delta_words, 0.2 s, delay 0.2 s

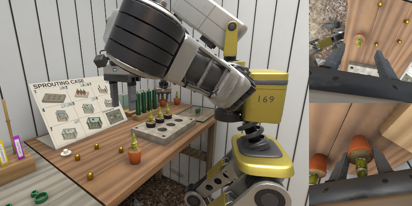R 55 310 1287, -4 94 34, -99 0 -12, 50. L -98 134 514, 0 100 0, -79 0 61, 64. Base. Camera 1156, -1 25 97, 100 2 0

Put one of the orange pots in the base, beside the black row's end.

R right 3 up 15 near 7 cw 2 close 6 L right 0 B500500500
